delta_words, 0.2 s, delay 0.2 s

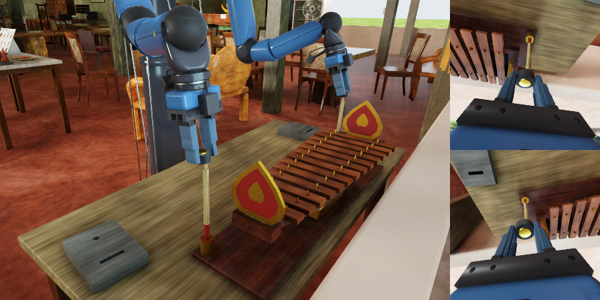R -42 251 566, 11 99 -9, 64 0 77, 37. L 405 249 1091, 27 94 -22, 64 0 76, 37. Base. Camera 503, 0 40 92, 100 -1 0

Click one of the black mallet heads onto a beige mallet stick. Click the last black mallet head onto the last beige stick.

R right 8 down 8 away 1 tipaway 0 close 10 L right 5 down 9 away 4 close 37 B500500500
